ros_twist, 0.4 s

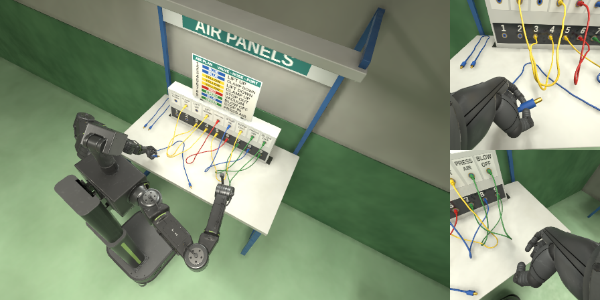R 395 -375 1051, 9 62 -78, 65 -63 -42, 14, tips 14 21 91, 14 58 91, 6 37 63, -8 34 56, -17 33 50. L 362 128 888, 10 -63 -77, -86 -44 25, 2, tips 14 -28 89, 15 -49 91, 6 -38 53, -9 -36 47, -18 -35 42. Base. Camera -126 -641 2212, 51 29 -81, 61 -79 10

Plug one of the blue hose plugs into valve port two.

right_twist: {linear: {x: 0.000, y: 0.001, z: 0.000}, angular: {x: 0.00, y: 0.00, z: 0.00}}
right_gripper: {position: 0.014}
right_thumb: {thumb_x: 0.000, thumb_y: 0.000, thumb_z: 0.000}
right_index: {index_x: 0.000, index_y: 0.000, index_z: 0.000}
right_middle: {middle_x: 0.000, middle_y: 0.000, middle_z: 0.000}
right_ring: {ring_x: 0.000, ring_y: 0.000, ring_z: 0.000}
right_little: {little_x: 0.000, little_y: 0.000, little_z: 0.000}
left_twist: {linear: {x: 0.053, y: 0.101, z: 0.151}, angular: {x: -0.51, y: 0.50, z: 0.54}}
left_gripper: {position: 0.000}
left_thumb: {thumb_x: 0.000, thumb_y: 0.000, thumb_z: 0.000}
left_index: {index_x: 0.000, index_y: 0.000, index_z: 0.000}
left_middle: {middle_x: 0.000, middle_y: 0.000, middle_z: 0.000}
left_ring: {ring_x: 0.000, ring_y: 0.000, ring_z: 0.000}
left_little: {little_x: 0.000, little_y: 0.000, little_z: 0.000}
cmd_vel: {linear: {x: 0.000, y: 0.000}, angular: {z: 0.000}}
